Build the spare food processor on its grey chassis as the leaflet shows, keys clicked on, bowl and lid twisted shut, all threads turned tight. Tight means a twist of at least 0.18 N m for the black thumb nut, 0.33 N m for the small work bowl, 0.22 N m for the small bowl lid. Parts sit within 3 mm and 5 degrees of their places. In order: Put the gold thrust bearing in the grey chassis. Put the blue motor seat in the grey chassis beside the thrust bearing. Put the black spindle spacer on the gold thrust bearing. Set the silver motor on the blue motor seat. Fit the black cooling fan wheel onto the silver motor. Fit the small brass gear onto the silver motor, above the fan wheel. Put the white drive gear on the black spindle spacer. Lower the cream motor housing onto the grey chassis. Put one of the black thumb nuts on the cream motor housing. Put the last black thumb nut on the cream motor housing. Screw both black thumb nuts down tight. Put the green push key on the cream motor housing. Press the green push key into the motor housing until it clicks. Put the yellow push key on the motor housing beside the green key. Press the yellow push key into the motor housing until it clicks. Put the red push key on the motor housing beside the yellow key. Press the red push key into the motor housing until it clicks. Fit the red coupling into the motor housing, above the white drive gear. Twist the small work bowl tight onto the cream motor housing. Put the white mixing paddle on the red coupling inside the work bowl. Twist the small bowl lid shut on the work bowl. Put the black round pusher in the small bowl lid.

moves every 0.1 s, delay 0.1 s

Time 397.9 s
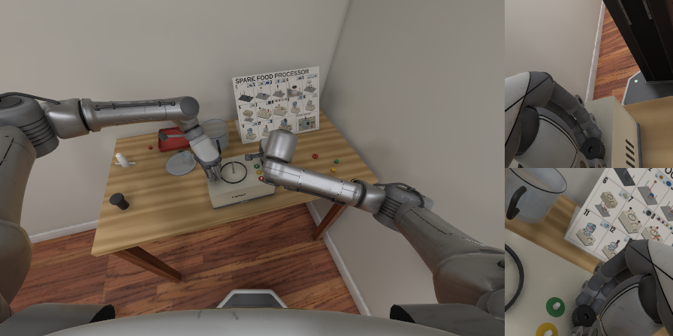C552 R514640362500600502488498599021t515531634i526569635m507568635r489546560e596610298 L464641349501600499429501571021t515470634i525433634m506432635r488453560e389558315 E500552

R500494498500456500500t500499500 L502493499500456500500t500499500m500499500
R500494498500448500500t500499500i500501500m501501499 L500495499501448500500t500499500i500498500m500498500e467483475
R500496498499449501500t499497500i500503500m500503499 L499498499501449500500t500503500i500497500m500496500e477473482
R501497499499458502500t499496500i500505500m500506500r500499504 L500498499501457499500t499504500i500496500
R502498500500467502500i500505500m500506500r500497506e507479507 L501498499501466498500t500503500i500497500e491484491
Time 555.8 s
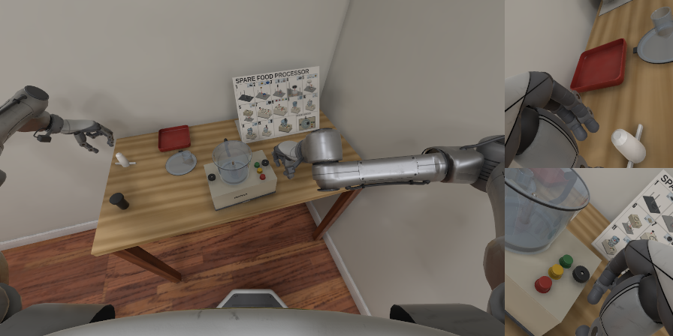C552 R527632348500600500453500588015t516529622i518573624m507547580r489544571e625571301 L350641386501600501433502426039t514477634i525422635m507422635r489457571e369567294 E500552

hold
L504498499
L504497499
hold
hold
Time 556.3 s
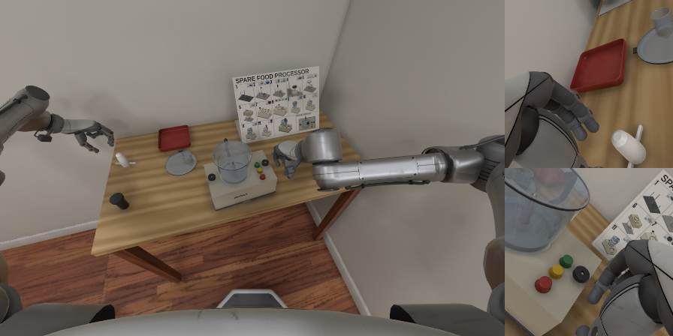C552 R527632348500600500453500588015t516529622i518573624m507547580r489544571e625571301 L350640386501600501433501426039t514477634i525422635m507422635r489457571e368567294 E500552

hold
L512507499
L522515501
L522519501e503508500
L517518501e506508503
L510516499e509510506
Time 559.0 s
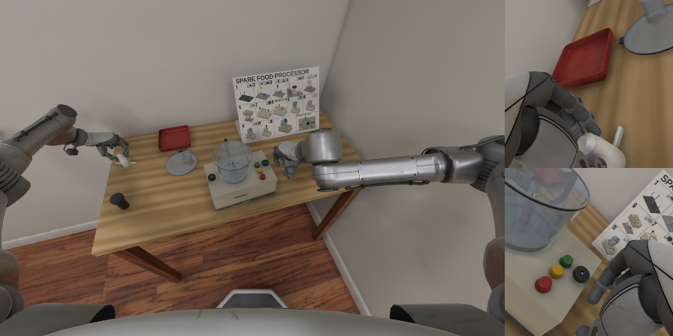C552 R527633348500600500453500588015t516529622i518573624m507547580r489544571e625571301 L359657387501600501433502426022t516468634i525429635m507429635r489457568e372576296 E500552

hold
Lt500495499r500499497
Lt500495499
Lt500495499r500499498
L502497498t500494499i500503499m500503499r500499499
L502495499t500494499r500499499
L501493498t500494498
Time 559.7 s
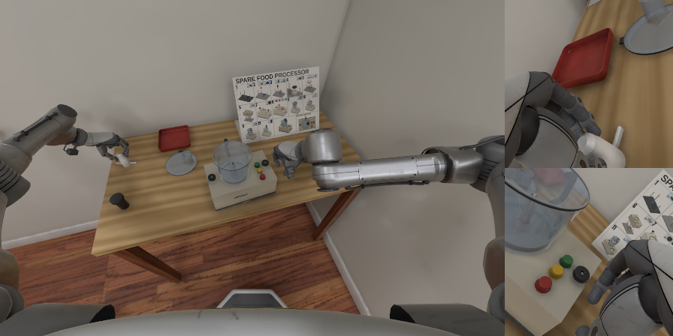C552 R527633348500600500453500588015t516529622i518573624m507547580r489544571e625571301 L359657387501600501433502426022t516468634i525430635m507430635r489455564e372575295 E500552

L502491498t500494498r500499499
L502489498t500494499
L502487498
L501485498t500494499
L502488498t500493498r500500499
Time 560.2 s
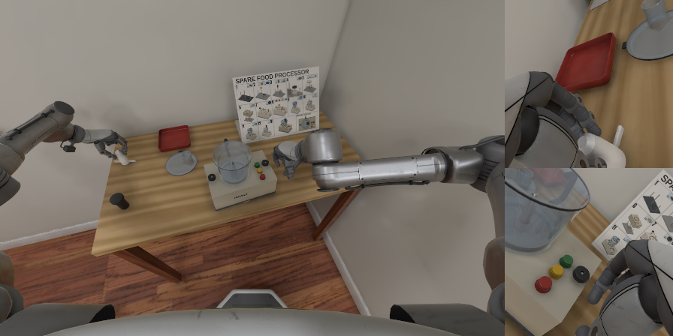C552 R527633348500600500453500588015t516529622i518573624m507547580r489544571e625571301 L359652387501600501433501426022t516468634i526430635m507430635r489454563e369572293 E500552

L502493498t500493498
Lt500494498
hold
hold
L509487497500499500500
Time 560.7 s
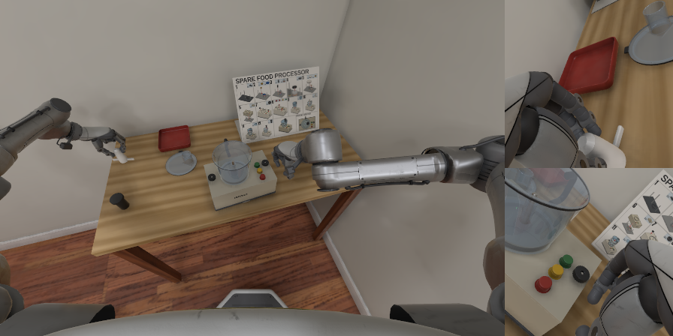C552 R527633348500600500453500588015t516529622i518573624m507547580r489544571e625571301 L359650387501600501433502426022t516468634i526430635m507430635r489454562e368572292 E500552

L519476495500498501500
L531471491501497501500e479474478
L542471487500497500500
L547472486500497499500
L548473487500497499500
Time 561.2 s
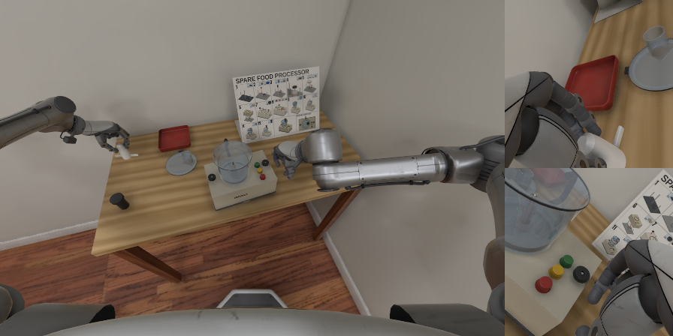C552 R528633348500600500453500588015t516529622i518573624m507547580r489544571e625571301 L373638383500600501436500423022t516468634i526430635m507430635r489454562e358558281 E500552

L548474487500496499500
L548474487500496499500t500494499
L548473487500496499500
L548474487500497499500
L548474487500497499500t500494499e500490501
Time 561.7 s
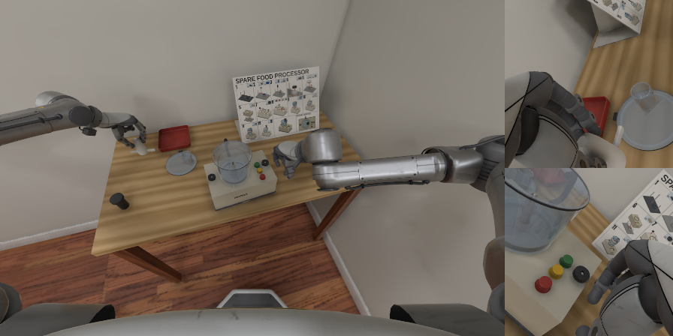C552 R527633348500600500453500588015t516529622i518573624m507547580r489544571e625571301 L398624376500600501442501419022t516468634i526430635m507430635r489454562e355549276 E500552

L548474487500496500500t500494499e502494505
L547474487500496500500t500494499e502497506
L547475487500496499500t500494498e506500511
L547474487500496499500t500494498
L548474487500497500500t500494498
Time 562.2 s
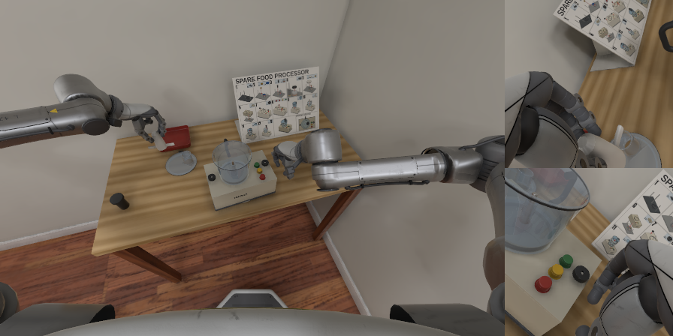C552 R527633348500600500453500588015t516529622i518573624m507547580r489544571e625571301 L424610370500600502448501415022t516468634i526430635m507430635r489454562e356546279 E500552

L548474487500497500500t500494499m500504499
L548475487500496500500t500494499
L547474487500496500500t500494499
L548474487499497500500t500493499
L548474487499497500500t500493498e524497533
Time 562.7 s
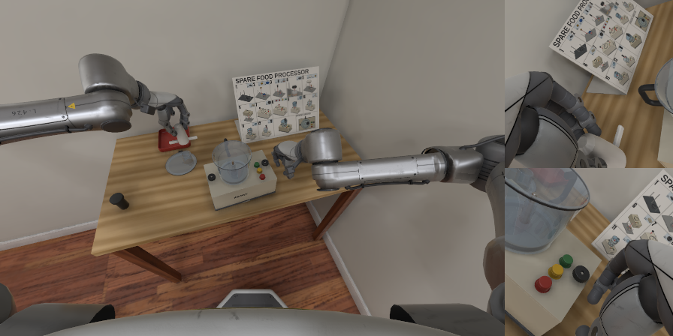C552 R527633348500600500453500588015t516529622i518573624m507547580r489544571e625571301 L449597363500600502454502411022t516468634i526430635m507430635r489454562e364547292 E500552

L547476487500497500500t500493498e526494533
L548480487500497500500t500493498
L550487486500496500500t500494498
L547505487500496500500t500494498
L540524489500497500500t500494499
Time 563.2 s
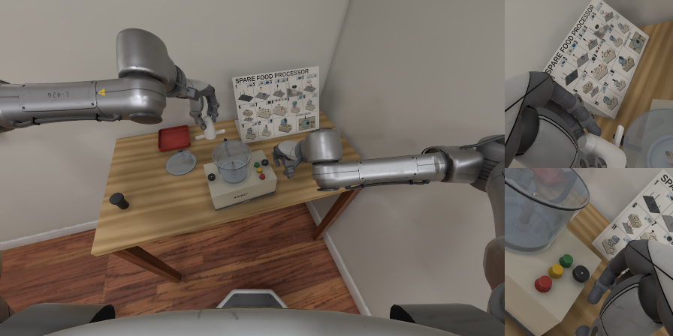C552 R527632348500600500453500588015t516529622i518573624m507547580r489544571e625571301 L475587356500600502461501408022t516468634i526430635m507430635r489454562e380548310 E500552

L527540492t500494499
L514547495t500493499
L505543496t500493498e507529500
L501533497t500493498
L500518498t500493498
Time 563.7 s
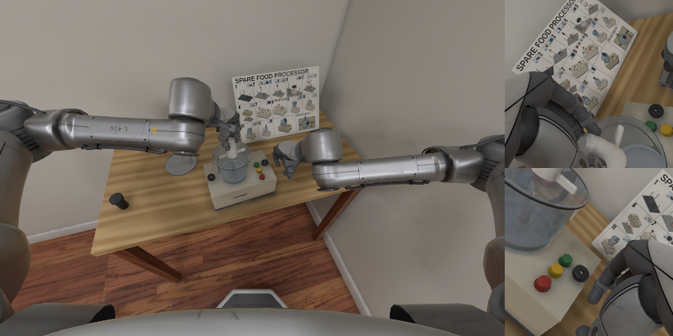C552 R527633348500600500453500588015t516529622i518573624m507547580r489544571e625571301 L485609353499600501462501407021t516468634i526430635m507430635r489454562e388563313 E500552

L499506499500499500500t500494499
Lt500494499
Lt500494499
Lt500493498
Lt500493498
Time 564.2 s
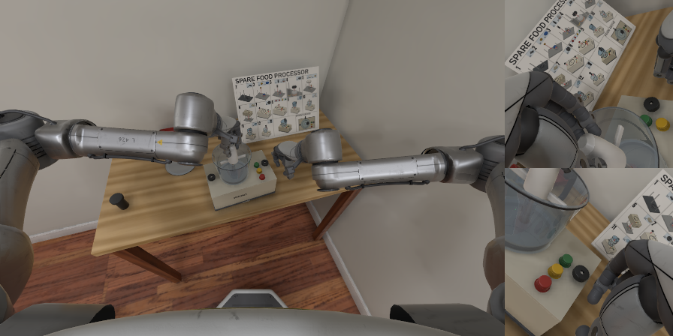C552 R527633348500600500453500588015t516529622i518573624m507547580r489544571e625571301 L485612353499600501463501407022t516468634i526430635m507430635r489454562e387565313 E500552

Lt500493498
Lt500494498
Lt500494498
Lt500494499
L499500499t500494499
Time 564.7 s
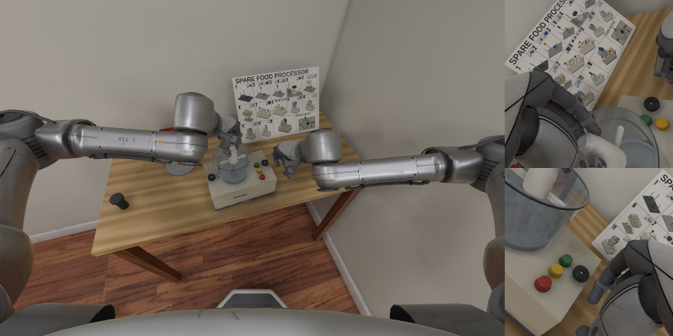C552 R527633348500600500453500588015t516529622i518573624m507547580r489544571e625571301 L485612353499600501463501407022t516468634i526430635m507430635r489454562e387565313 E500552

Lt500493499
Lt500493498
L499499498t500493498
Lt500494498
Lt500494498
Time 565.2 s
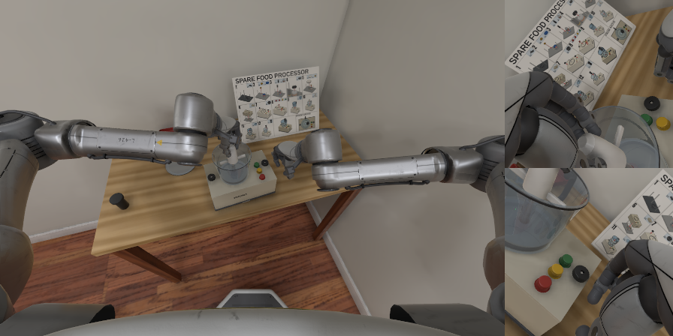C552 R527633348500600500453500588015t516529622i518573624m507547580r489544571e625571301 L485612353499600501463501407021t516468634i526430635m507430635r489454562e387565313 E500552

L499499499501501500500t500494499
L499499500501504500500t500494499
L499501500500504500500t500493499
L499503500t500493498
L499505499t500493498
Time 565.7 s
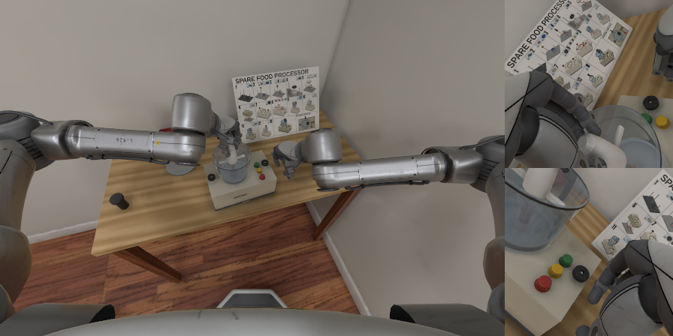C552 R527633348500600500453500588015t516529622i518573624m507547580r489544571e625571301 L484613354499600501460501409022t516468634i526430635m507430635r489454562e386565312 E500552

L500505498t500494498
L500504498t500494499
Lt500494499
Lt500494499
L500499499t500493498
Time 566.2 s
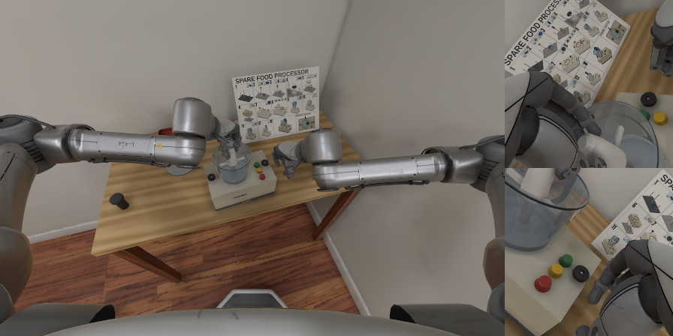C552 R527633348500600500453500588015t516529622i518573624m507547580r489544571e625571301 L484615353499600501459501409022t516468634i526430635m507430635r489454562e386567312 E500552

Lt500493498
L500505499t500493498
L500516499t500494498
L500522499t500494498
L499519499t500494499
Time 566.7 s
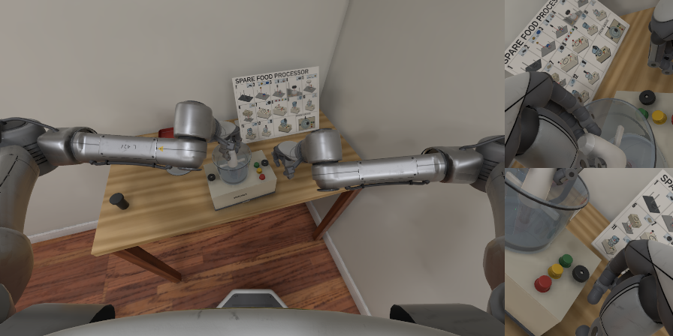C552 R527633348500600500453500588015t516529622i518573624m507547580r489544571e625571301 L484620354499600501459501409022t516468634i526430635m507430635r489454562e386571311 E500552

L499515498t500494499
L500510498t500494499m499504498
L500506499t500493498
L500502499t500493499
Lt500493499m500503499
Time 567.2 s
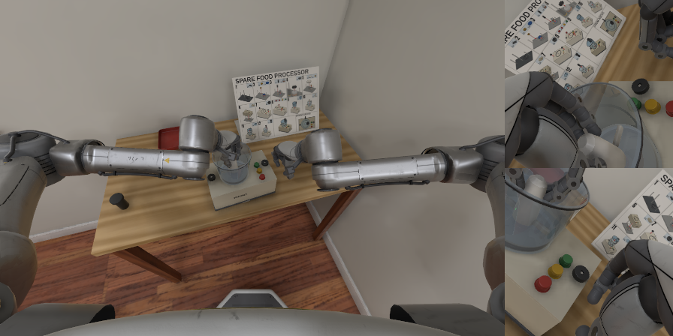C552 R527633348500600500453500588015t516529622i518573624m507547580r489544571e625571301 L484626354499600501459501409021t516468634i526430635m506430635r489454562e387575309 E500552

Lt500494499
Lt500493498
Lt500497499i500501500m500502499
Lt500501500i500501500m500501500
Li500499500m500499500
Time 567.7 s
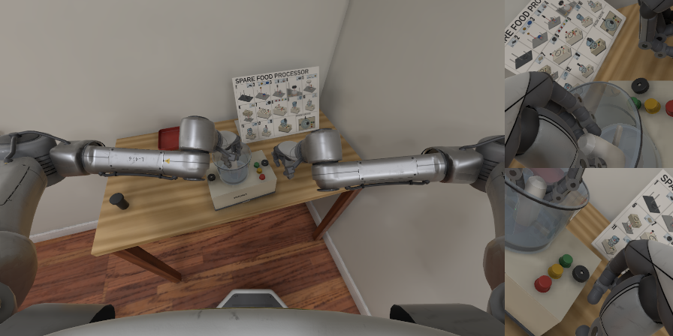C552 R527633348500600500453500588015t516529622i518573624m507547580r489544571e625571301 L484626353499600501459501409022t515468634i526430635m506430635r489454562e387575309 E500552

hold
Lt500501500i500498500m500499500
Li500498500m500499500
Lt499505500i500495500m500495500
Lt499506500i500495500m500494500r500501504
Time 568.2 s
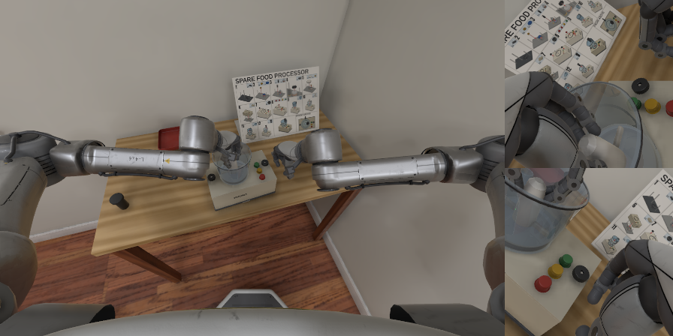C552 R527633348500600500453500588015t516529622i518573624m507547580r489544571e625571301 L484626354499600501459501409026t515470635i526427635m506428635r489454562e387575309 E500552

Li500497500m500496500r500501506
Lr500501506
Lr500501505
hold
L500492499r500501502
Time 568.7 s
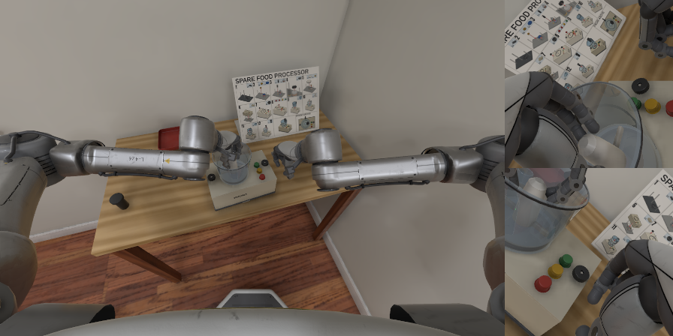C552 R527633348500600500453500588015t516529622i518573624m507547580r489544571e625571301 L484626354499600501459501409036t514476635i526423635m507423635r489456570e387575309 E500552

L500480499e500485505
L500472499e499479506
L500470498e498479505
L500477498
L500489499
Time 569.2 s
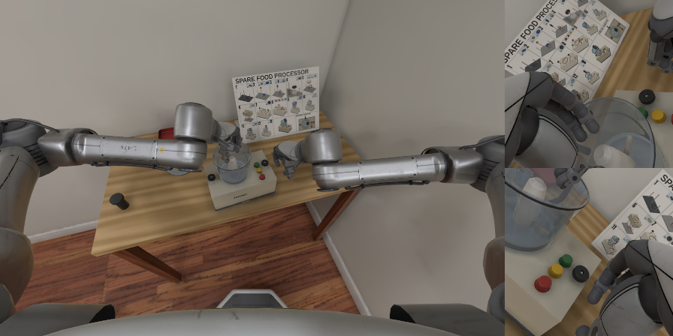C552 R527633348500600500453500588015t516529622i518573624m507547580r489544571e625571301 L484615354500600502459502409036t514476635i526423635m507423635r489457571e386566312 E500552

L500497499
hold
hold
L497485500500501500500t500503499i500497500m500497500
L492473504500503500500t499506499i500493500m500493500
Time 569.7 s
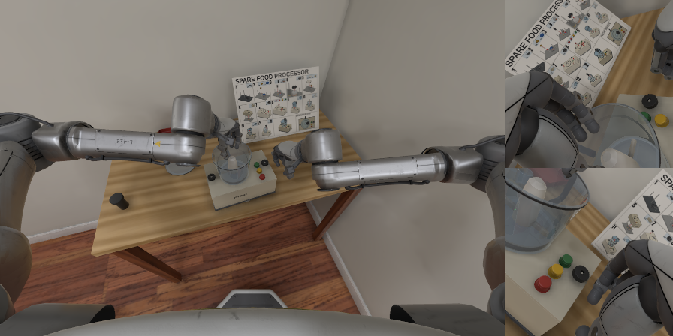C552 R527633348500600500453500588015t516529622i518573624m507547580r489544571e625571301 L484611354499600501459501409037t514476634i526423635m507423635r489457571e385564312 E500552

L479477511500507500500t499508500i500491500m500491500
L465489518500511500500
L459504522500513499500
L458516522500514499500
L460523521500513499500
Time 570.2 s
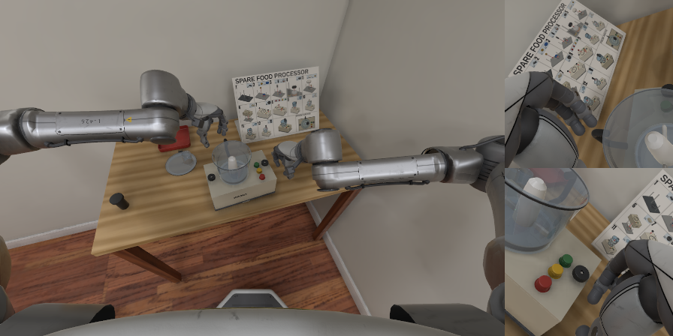C552 R527633348500600500453500588015t516529622i518573624m507547580r489544571e625571301 L467609364500600501441501419054t513484634i526414635m507414635r489457571e373556302 E500552

L462526521500512500500e487495486
L463527520500512500500
L463526520500512500500
L463526520500512500500
L462526521501513500500
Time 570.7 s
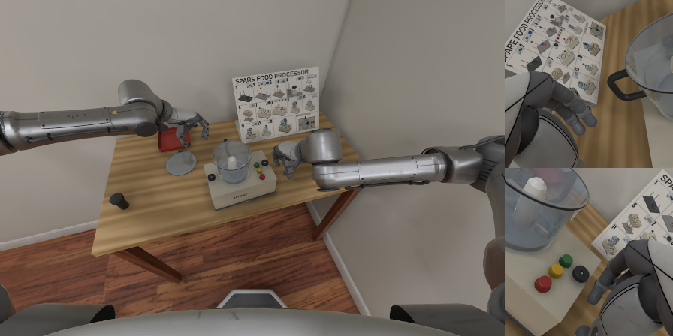C552 R527633348500600500453500588015t516529622i518573624m507547580r489544571e625571301 L447624375500600500424500435054t513484634i526414635m507414635r489457571e368553297 E500552

L463525521501513500500
L463526520500512500500
L464526519500512500500
L467525518500512500500
L473522514500510501500
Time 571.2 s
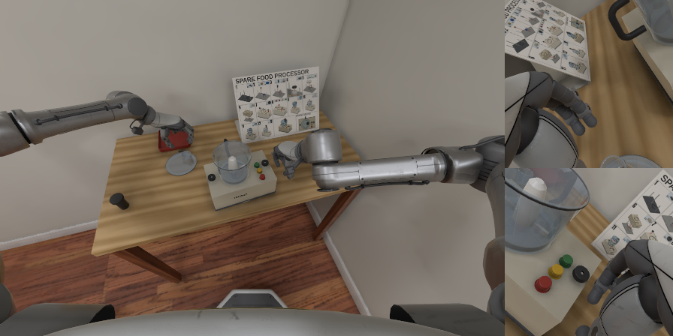C552 R527633348500600500453500588015t516529622i518573624m507547580r489544571e625571301 L427638387502600500411502454054t513484634i526414635m507414635r489457571e372561300 E500552

L482518510501507501500
L491510504
hold
hold
hold
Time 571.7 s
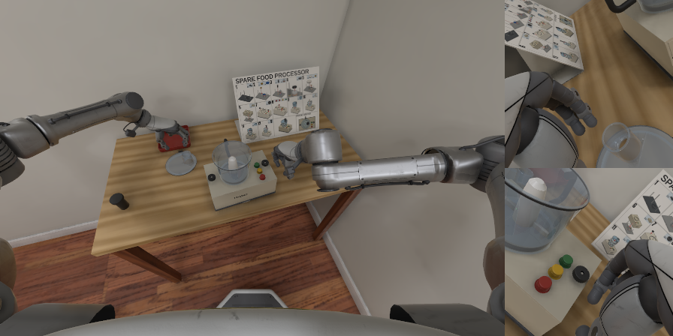C552 R527633348500600500453500588015t516529622i518573624m507547580r489544571e625571301 L422643390501600501409502459054t513484634i526414635m507414635r489457571e375565302 E500552

hold
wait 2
L502498499
hold
L501499499
hold
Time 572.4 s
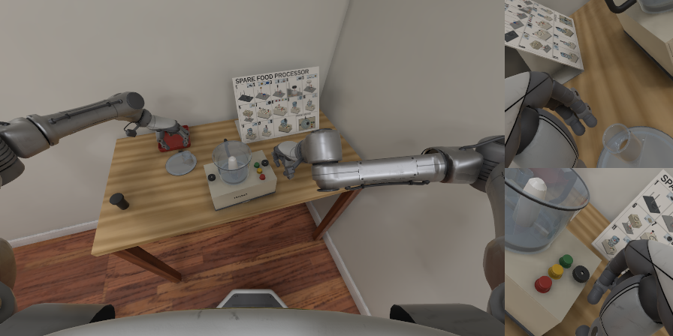C552 R527633348500600500453500588015t516529622i518573624m507547580r489544571e625571301 L422643390501600501409501459054t513484634i526414635m507414635r489457571e375565302 E500552

hold
L509506496
L517513494
L519517494
L516517495
L510516496
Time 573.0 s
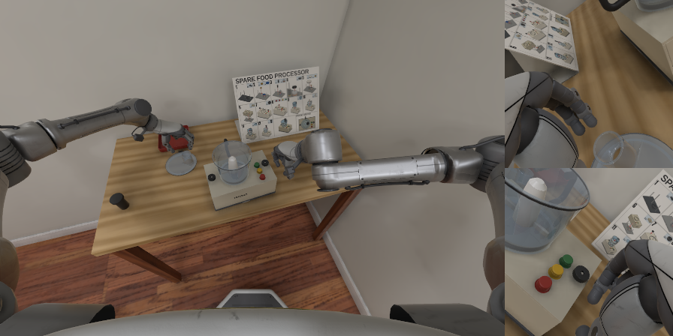C552 R527633348500600500453500588015t516529622i518573624m507547580r489544571e625571301 L428649388501600501409501459054t513484634i526414635m507414635r489457571e377569303 E500552

L504514497
L500513498e507508505
L500512499e508508506
L501507499500500500500e506506503
hold
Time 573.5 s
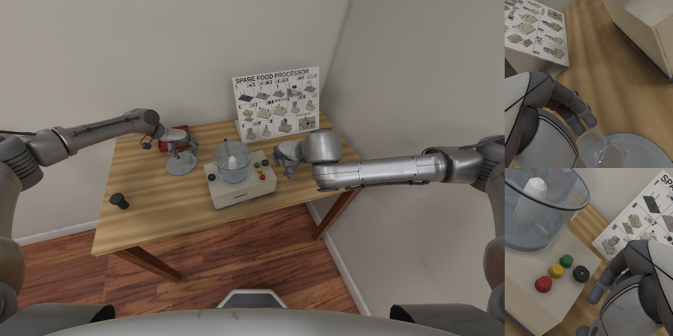C552 R527633348500600500453500588015t516529622i518573624m507547580r489544571e625571301 L430657388501600501409501459054t513484634i526414635m507414635r489457571e379572304 E500552

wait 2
L500499499
Lt501496500i500502500m500502500
Lt501493500i500505500m500505500
hold
Lt501495500i500505500m500505500
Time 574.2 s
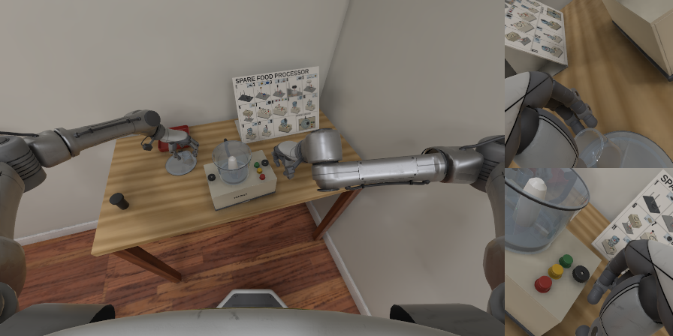C552 R527633348500600500453500588015t516529622i518573624m507547580r489544571e625571301 L430658388501600500409501459046t514479634i526417635m506417635r489457571e379573304 E500552

Lt501496500i500505500m500505500
Lt500501500m500505500
Li500504500m500505500
Li500504500m500499500
Li500504500
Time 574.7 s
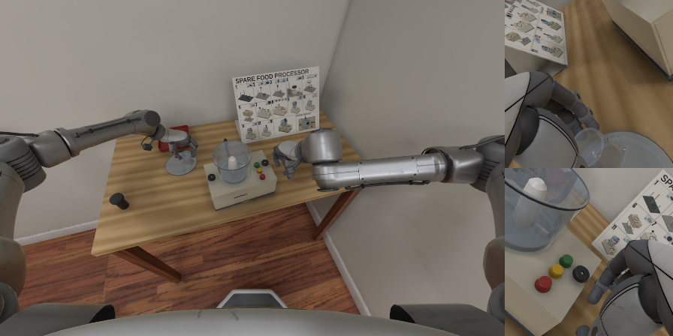C552 R527633348500600500453500588015t516529622i518573624m507547580r489544571e625571301 L430657388501600500409501459039t514479634i526424635m506423635r489457571e379573304 E500552

Li500505500m500498500
Lt501494499i499501499m500504499
Lt501490498i499502499m500506499r500500497
Lt501491498i499501499
Lt500493499i500504499r500500497
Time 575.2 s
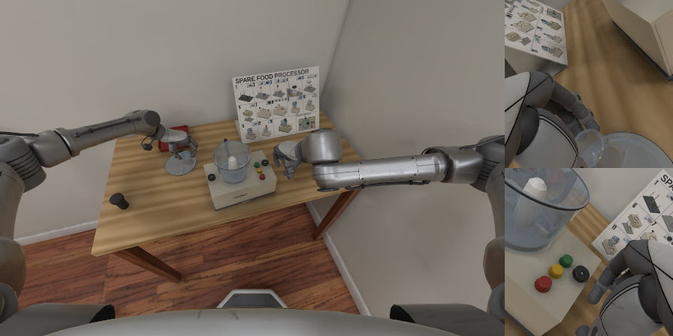C552 R527633348500600500453500588015t516529622i518573624m507547580r489544571e625571301 L430658388501600500409501459036t514477634i525425635m506424635r489457569e379573304 E500552

Lt500492499m500504499r500500497
Lt500491499i500505500m500505499r500500497
Lt500490499r500500497
L501496499t500490498i499505499r500499497
L501485499t500490498r500499497
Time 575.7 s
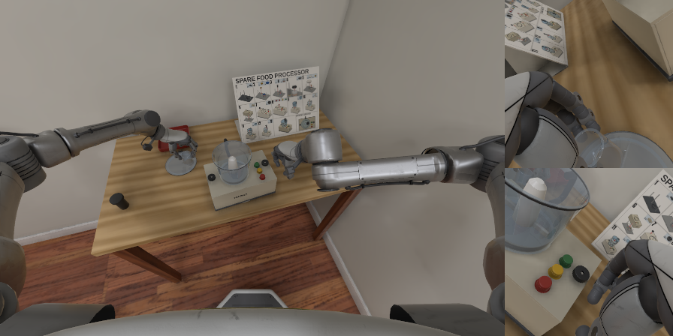C552 R527633348500600500453500588015t516529622i518573624m507547580r489544571e625571301 L430657388501600500409501459036t514477634i526425636m507424635r489457565e379572304 E500552

L501471498t500490498r500499497
L502458498t500489498m500505498r500499498
L504450497500499500500t500489498e492472500
L506447496500498500500t500488498i499506499m500506498r500498499e492469499
L509447495500498500500t500486497e493471498
